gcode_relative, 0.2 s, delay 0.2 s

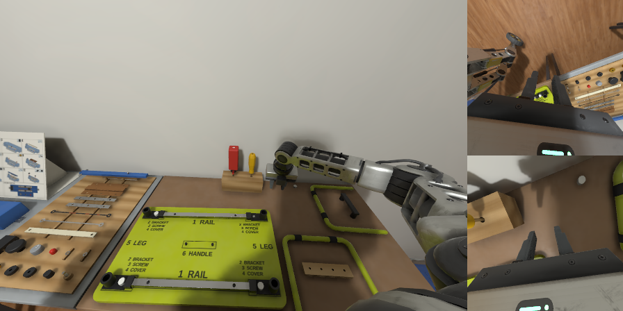R 478 -415 81, 20 -15 -97, -58 -81 1, 36. L 280 399 264, 1 -1 -100, 92 38 0, 29. Base. Head -26 34. Camera 120 -38 560, 75 -36 -55, -43 -90 0

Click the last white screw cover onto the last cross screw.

T1 G91 G1 X5.5 Y-48.9 Z-3.5 A0.2 B0.2 C-8.3 S36.4
